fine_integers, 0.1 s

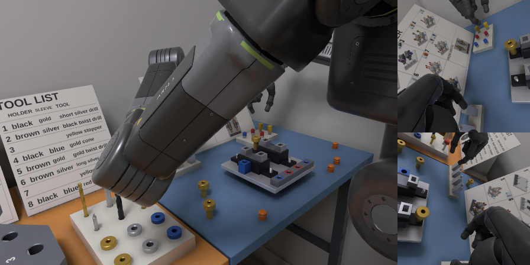R 534 -135 152, -1 0 -100, 25 97 0, 21, tips 15 22 124, 15 73 125, 6 44 74, -10 40 66, -22 39 60. L 487 132 148, 1 0 -100, -70 72 0, 23, tips 15 -18 124, 16 -68 125, 6 -43 74, -10 -40 65, -21 -40 59. Base. Camera -187 456 425, 84 -42 -36, -46 -88 -4
53446,-13518,15180,-3974,-31106,33,2134,1487,2172,12374,1538,7255,12505,603,4356,7390,-1030,4013,6569,-2172,3945,5980,48728,13207,14813,-11790,29055,-20,2298,1530,-1776,12437,1567,-6798,12465,608,-4350,7372,-1010,-4009,6536,-2144,-3952,5914,0,0,0

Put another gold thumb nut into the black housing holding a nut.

53509,-13636,15217,-3980,-31150,62,2115,1503,2184,12376,1530,7208,12504,586,4382,7382,-1035,4003,6563,-2147,3948,5991,43231,14871,11160,-10162,29770,-20,2341,1526,-2022,12459,1515,-7322,12539,610,-4401,7460,-967,-4011,6653,-2131,-3852,5969,0,6,1
